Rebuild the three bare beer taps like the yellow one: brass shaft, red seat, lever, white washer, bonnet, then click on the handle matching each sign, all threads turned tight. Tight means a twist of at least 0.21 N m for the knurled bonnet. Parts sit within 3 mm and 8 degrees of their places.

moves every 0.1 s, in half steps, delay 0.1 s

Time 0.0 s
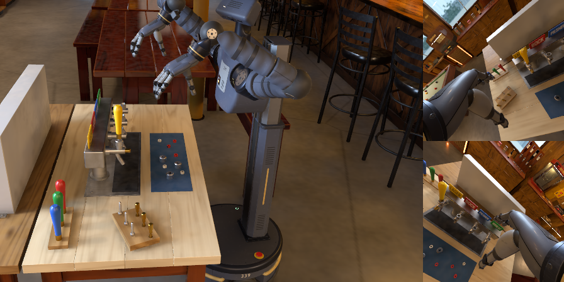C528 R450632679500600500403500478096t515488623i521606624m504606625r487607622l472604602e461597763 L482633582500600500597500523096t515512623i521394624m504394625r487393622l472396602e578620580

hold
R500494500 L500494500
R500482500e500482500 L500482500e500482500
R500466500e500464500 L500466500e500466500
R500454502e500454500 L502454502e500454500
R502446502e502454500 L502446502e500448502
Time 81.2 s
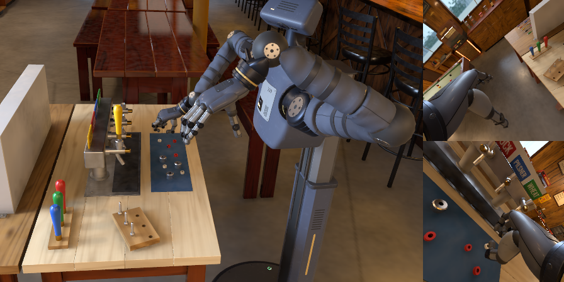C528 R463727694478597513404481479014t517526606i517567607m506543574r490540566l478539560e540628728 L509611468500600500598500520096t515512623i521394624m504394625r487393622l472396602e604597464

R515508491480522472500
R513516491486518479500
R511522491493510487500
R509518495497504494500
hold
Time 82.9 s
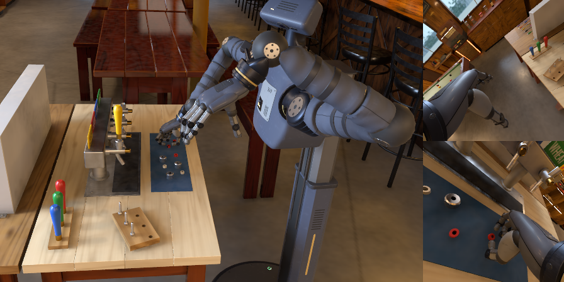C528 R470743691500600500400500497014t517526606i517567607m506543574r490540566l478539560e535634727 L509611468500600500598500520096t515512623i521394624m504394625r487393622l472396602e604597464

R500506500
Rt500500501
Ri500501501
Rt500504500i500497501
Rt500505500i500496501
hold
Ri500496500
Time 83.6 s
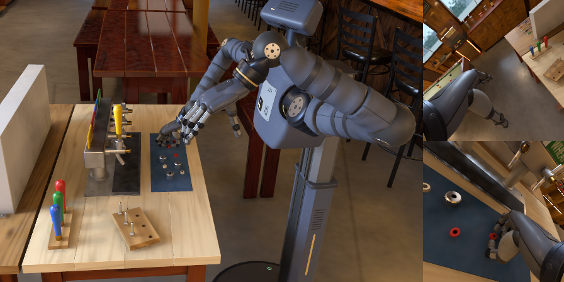C528 R470744691500600500400500497011t517529606i517566607m506543574r490540566l478539560e534636726 L509611468500600500598500520096t515512623i521394624m504394625r487393622l472396602e604597464

Ri500496500
Rt500501500i500496500
Rt500502501i500496501
Rt500503501i500496501
Rt500503500i500496500
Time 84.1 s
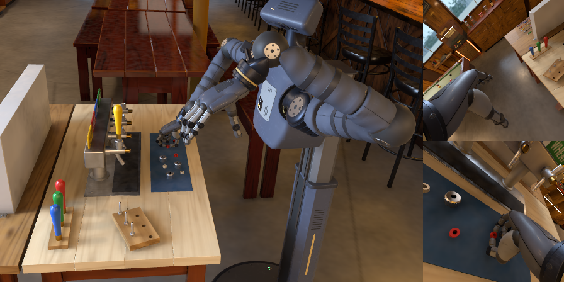C528 R469744691499600500400499497006t517532606i518563607m506543574r490540566l478539560e534636726 L509611468500600500598500520096t515512623i521394624m504394625r487393622l472396602e604597464

Rt500503500i500495500
Rt500500499i500498499m500500499r500500499l501500499
Rm500500497r500500497l501500498
Rt500501499i500498499l500500497
Rm500500497r500500497
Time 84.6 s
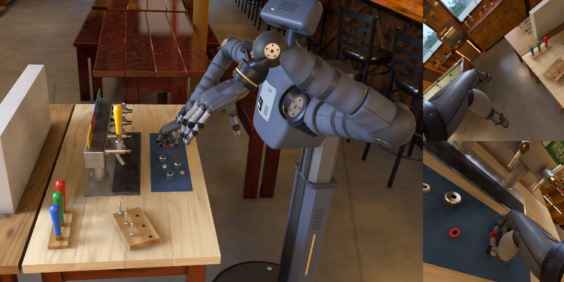C528 R469744691499600500400500497004t517533606i518561607m506543573r490540565l479539559e534636726 L509611468500600500598500520096t515512623i521394624m504394625r487393622l472396602e604597464

hold
hold
R502480498
R501454494
R488436475500492500500
R479432450500482500500
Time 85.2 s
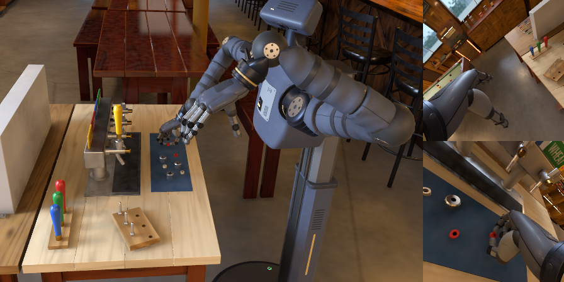C528 R469739690500600500400500497004t517533606i518560607m506543570r490540562l478539557e536633727 L509611468500600500598500520096t515512623i521394624m504394625r487393622l472396602e604597464

R470428433500474500500
R467428427500472500500
R465428422500472500500
R463426422500470500500
R459426424500470500500
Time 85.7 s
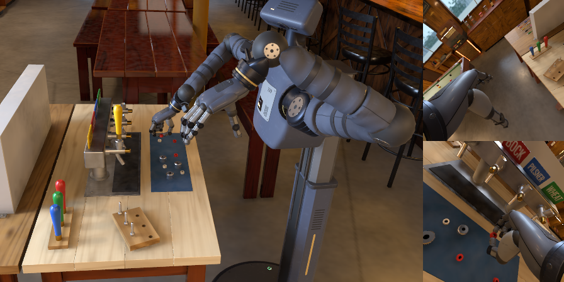C528 R462721673500600500403500476004t517533606i518560607m506543570r490540562l478539557e536631727 L509611468500600500598500520096t515512623i521394624m504394625r487393622l472396602e604597464

R454428428500468500500
R446432431500468500500e446510479
R438434436500470500500
R429436441500472500500
R422444449500472498500
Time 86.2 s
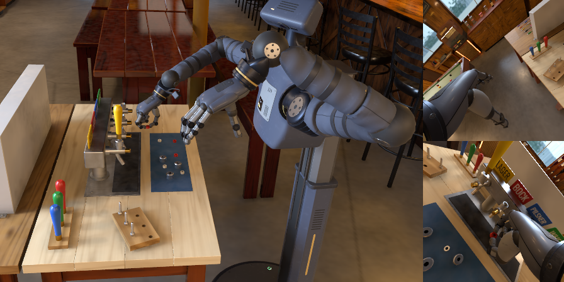C528 R449702654499600501413500450004t517533606i518560607m506543570r490540562l478539557e524634722 L509610468500600500598500520096t515512623i521394624m504394625r487393622l472396602e604597464

R416448454500470500500
R417456460500470500500
R432472472500480502500
R453488482500490502500
R479496492
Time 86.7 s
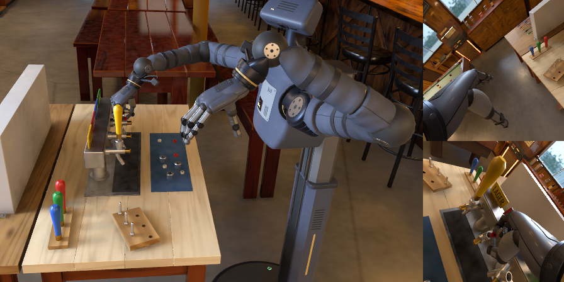C528 R428689643500600501428500430004t517533606i518560607m506543570r490540562l478539557e506636711 L509611468500600500598500520096t515512623i521394624m504394625r487393622l472396602e604597464

R494500497
hold
R502502500500500500500
hold
hold
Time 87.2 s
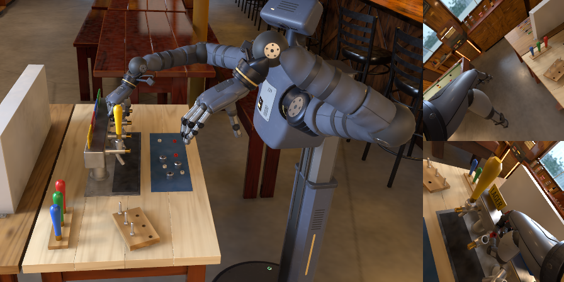C528 R425689642499600500429500429004t517533606i518560607m506543570r490540562l478539557e504637709 L509610468500600500598500520096t515512623i521394624m504394625r487393622l472396602e604597464

hold
hold
R502516502
R502530504
R502532504
R502526502
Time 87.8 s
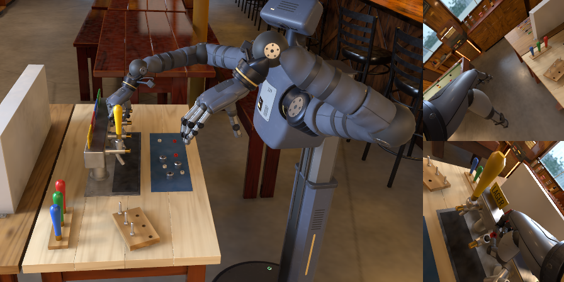C528 R426692642499600501429500429004t517533606i518560607m506543570r490540562l478539557e504638709 L509611468500600500598500520096t515512623i521394624m504394625r487393622l472396602e604597464

R500520500
R500516500
R500514500
R500512500
hold
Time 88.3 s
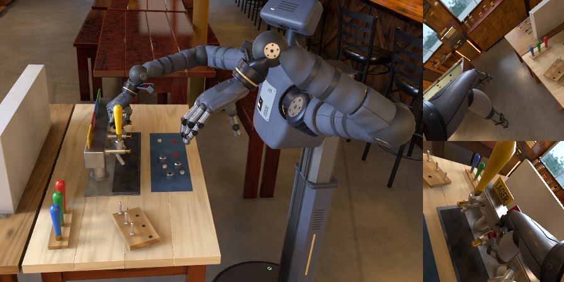C528 R426698642500600501429500429004t517533606i518560607m506543570r490540562l478539557e504640709 L509611468500600500598500520096t515512623i521394624m504394625r487393622l472396602e604597464

R500502500
hold
hold
Rt501501500i500499500
Rt501500500i500499500
Rt500498500i500502500
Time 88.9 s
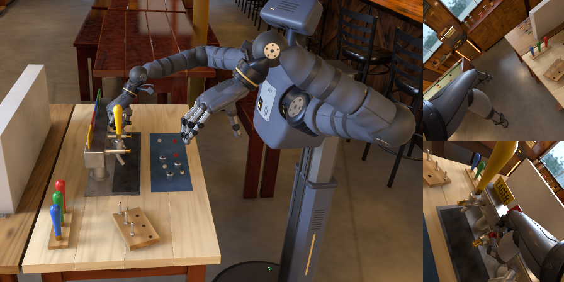C528 R426698642499600500429500429004t517533606i518560607m506543570r490540562l478539557e504640708 L509611468500600500598500520096t515512623i521394624m504394625r487393622l472396602e604597464

Rt500497500i500503500
Rt499495501i499505500
Rt499494501i499506501m500500501r500500501l500500501
Rt500496500i499506501m500500503r500500502l500500502
hold
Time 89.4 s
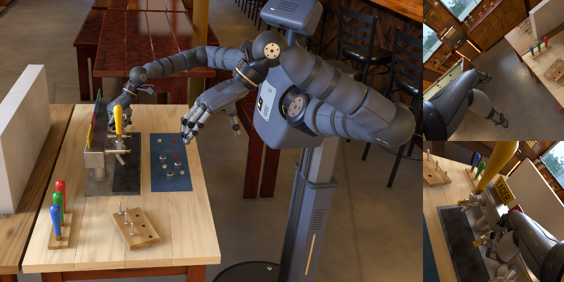C528 R426699642500600501429500429013t517527607i517566607m506543571r490540563l478539557e504640708 L509611468500600500598500520096t515512623i521394624m504394625r487393622l472396602e604597464

Ri500501500m500500503r500500502
Rr500500502l501500501
R504488502
R509466507
R530462519e526474526
R565478534500502500500
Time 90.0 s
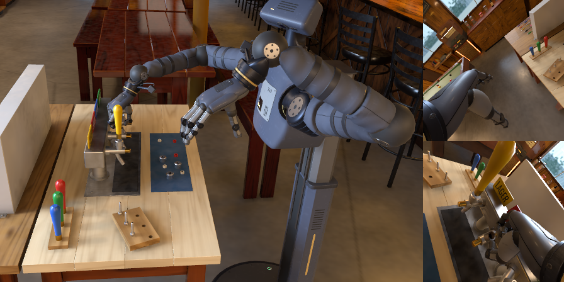C528 R426696643499600501429500429014t517526606i517568608m506543574r490540566l479539559e505639710 L509611468500600500598500520096t515512623i521394624m504394625r487393622l472396602e604597464

R588504546
R592530551500502498500
R586550548500502498500
R580562544
R575568541498502500500
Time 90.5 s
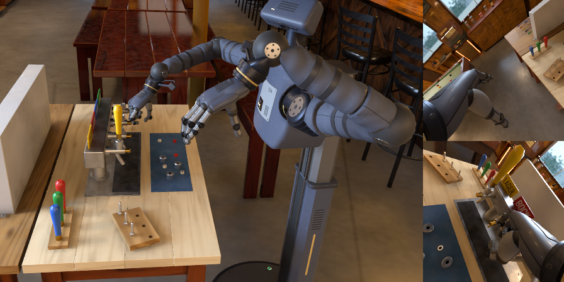C528 R447698654499600501428500431014t517526606i517568608m506543574r490540566l479539559e522634722 L509610468500600500598500520096t515512623i521394624m504394625r487393622l472396602e604597464

R573570541500504500500
R573572539
R573572539500502498500
R571572539498502498500
R565570536500504500500
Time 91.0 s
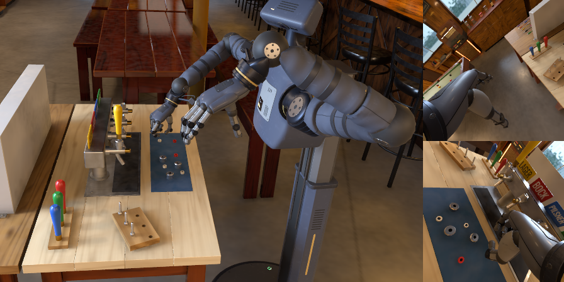C528 R467717665500600501426500432014t517526606i517568608m506543574r490540566l479539559e536630727 L509610468500600500598500520096t515512623i521394624m504394625r487393622l472396602e604597464

R552562529
R535552517
R519536510
R508516503
hold
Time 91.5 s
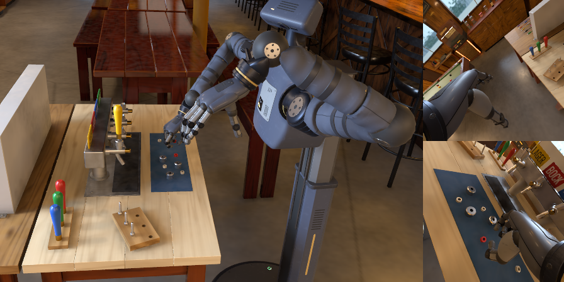C528 R478732671499600501425500434014t517526606i517568608m506543574r490540566l479539559e538630728 L509610468500600500598500520096t515512623i521394624m504394625r487393622l472396602e604597464

R498500500
hold
hold
hold
hold
R502516498498500500500
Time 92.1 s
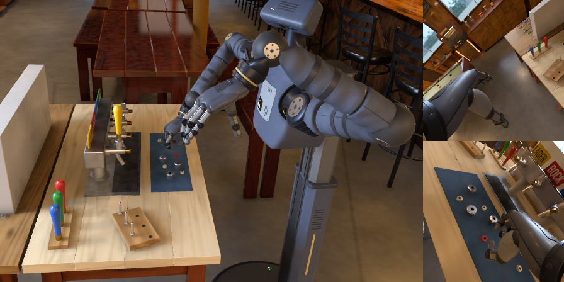C528 R478732671500600501425500434014t517526606i517568608m506543574r490540566l479539559e538630728 L509611468500600500598500520096t515512623i521394624m504394625r487393622l472396602e604597464

R502530496
R502538496
R500538498
R500536500
R500532500
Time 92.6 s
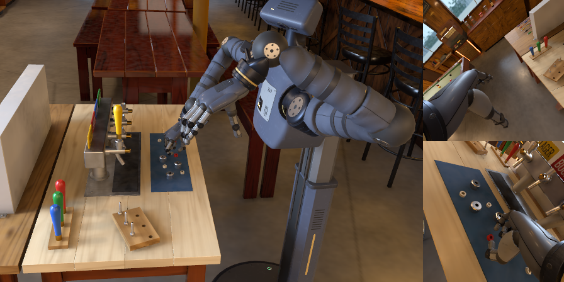C528 R479741671500600500425500434014t517526606i517568608m506543574r490540566l479539559e535634726 L509611468500600500598500520096t515512623i521394624m504394625r487393622l472396602e604597464

R500518500500500500500
hold
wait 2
Rt500505500i500496501
hold
hold
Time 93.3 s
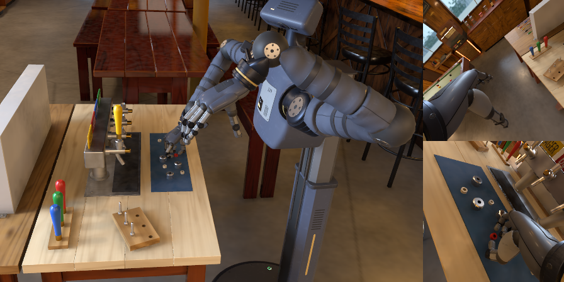C528 R479744670500600500425500434014t517526606i517567607m506543574r490540566l479539559e534637726 L509611468500600500598500520096t515512623i521394624m504394625r487393622l472396602e604597464

Ri500495500
Rt500501500
Rt500501500i500495500
Rt500502500i500495500
Rt500503500
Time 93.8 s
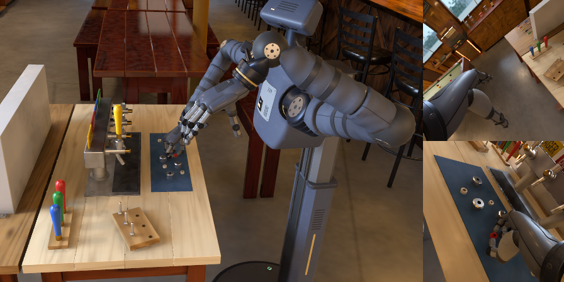C528 R479744670500600499425499434005t517532606i518561607m506543574r490540566l479539559e533637726 L509611468500600500598500520096t515512623i521394624m504394625r487393622l472396602e604597464

Rt500503500i500495500
Rt500500499i500499499r500500499
Rt501500499m500500498r500500498l500500498
Rt501501499i501498499m500500497r500500497
Rm500500497l500500498
Rm500500497r500501498l500500498
Ri500498500
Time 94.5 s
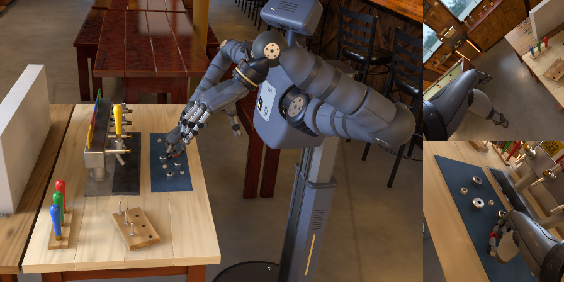C528 R479744670500600500425499434004t518533606i519560607m506543571r490540563l479539557e533637726 L509611468500600500598500520096t515512623i521394624m504394625r487393622l472396602e604597464

R502490502
R502468502r499500499
R494444495
R489430487500502500500
R478420482
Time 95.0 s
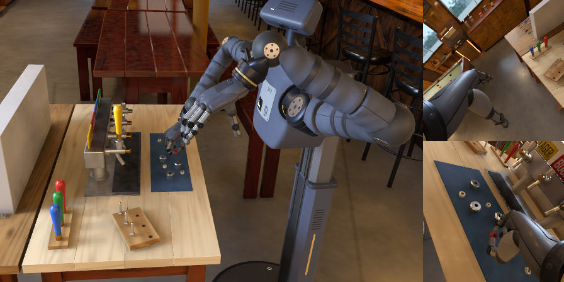C528 R478738670500600500425500434004t518533606i518560608m506543569r490541562l479539556e535633727 L509610468500600500598500520096t515512623i521394624m504394625r487393622l472396602e604597464

R464412481500504500500
R447414485
R432422494500504500500
R422430501500504500500
R415436504500506500500
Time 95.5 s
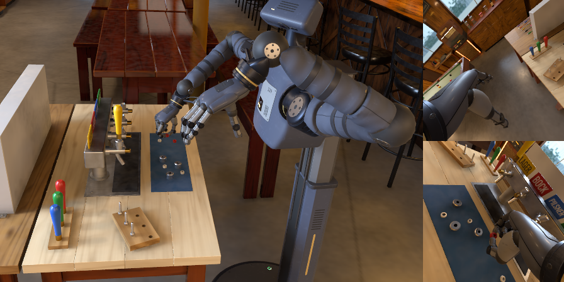C528 R467716667500600500423500436003t518533606i518560608m506543569r490541562l478539556e538628728 L509611468500600500598500520096t515512623i521394624m504394625r487393622l472396602e604597464

R411440508500506500500
R409442510500504500500e455512486
R409444512500504500500e448508481
R409446512500506500500
R411450512502506500500
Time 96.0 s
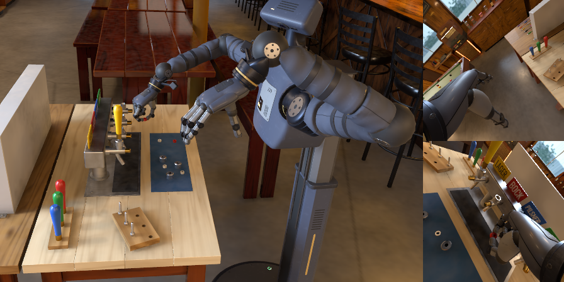C528 R444700669500600500421500439003t518533606i518560608m506543569r490541562l478539556e528631724 L509611468500600500598500520096t515512623i521394624m504394625r487393622l472396602e604597464

R413450510502504502500
R425460509500504502500
R445480507
R467494505
hold
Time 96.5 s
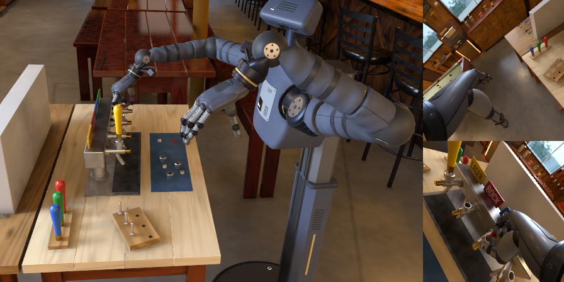C528 R423689671500600500418500442003t518533606i518560608m506543569r490541562l478539556e514633717 L509611468500600500598500520096t515512623i521394624m504394625r487393622l472396602e604597464

hold
hold
hold
R500500500
hold
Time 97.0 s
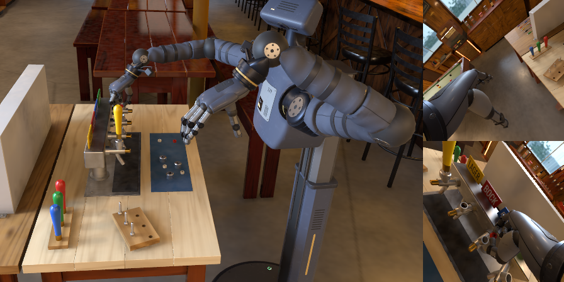C528 R422689671500600500418500442003t518533606i518560608m506543569r490541562l478539556e513634717 L509611468500600500598500520096t515512623i521394624m504394625r487393622l472396602e604597464

hold
hold
R502516502
R502532502
R502534502
R502526502t499501500i500497499
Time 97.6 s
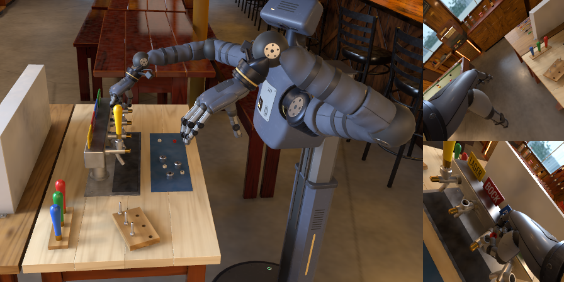C528 R422693672500600500418500442003t518533606i518560608m506543569r490541562l478539556e513635717 L509611468500600500598500520096t515512623i521394624m504394625r487393622l472396602e604597464

R502520502
R500516500
R500514500
R500514500
hold
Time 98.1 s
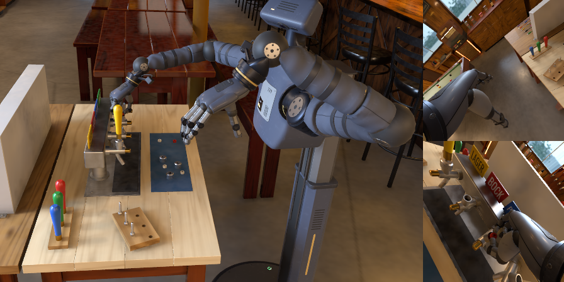C528 R422698672500600500418500443003t517533607i518559608m506543569r490541562l478539556e513636716 L509611468500600500598500520096t515512623i521394624m504394625r487393622l472396602e604597464

hold
R502502500
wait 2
Ri500498499
Rt500501500i500499500
Rt500499500i500501500
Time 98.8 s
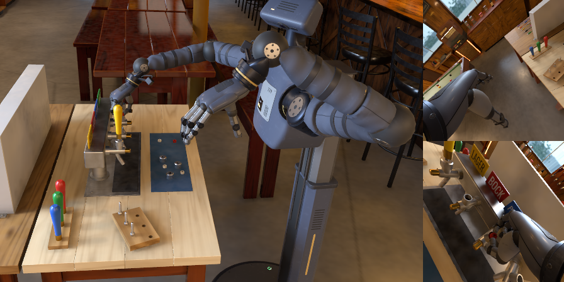C528 R422698672499600500418499443003t517533607i518559608m506543569r490541562l478539556e513636716 L509611468500600500598500520096t515512623i521394624m504394625r487393622l472396602e604597464

Rt500497500i500502500
Rt500496501i500504500
Rt500495500i499505500
Rt500493502i499508501m500500502r500500502l500500502
Rt500497500i498508501m500500503
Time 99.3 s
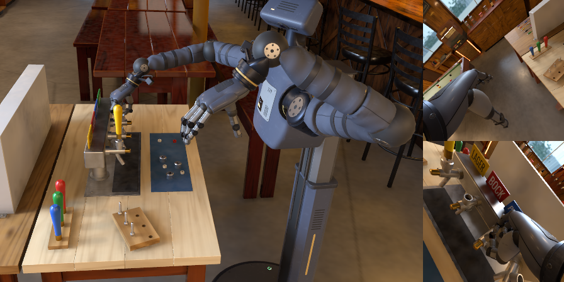C528 R422698672500600500418500442009t517529607i518562607m506543569r490541562l478539556e513636716 L509611468500600500598500520096t515512623i521394624m504394625r487393622l472396602e604597464

Ri499504500m500500504
Rt500501499i500501500r500500502l501500502
Ri500498500
Rm500500501r500500502
R502496500i500499500l500500501
R508478505
